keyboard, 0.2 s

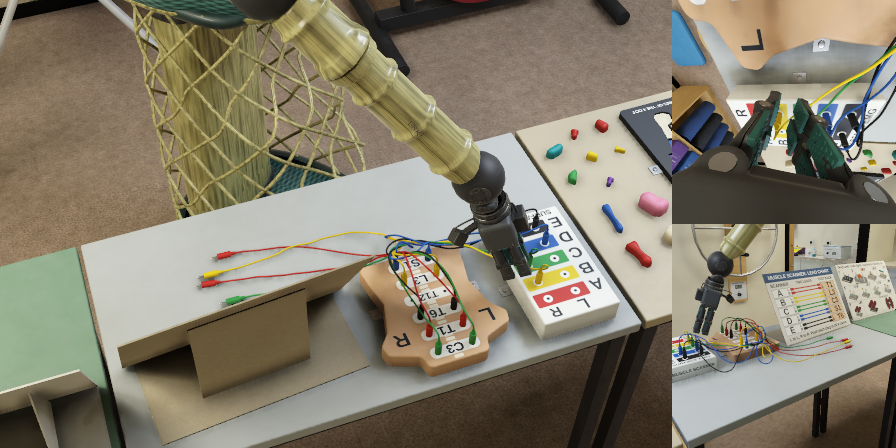R 283 1361 1123, 35 94 0, 2 0 100, 20. Camera 1464, -2 74 67, 100 2 0

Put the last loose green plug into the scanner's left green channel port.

> a40 r27 w1 q1 j4
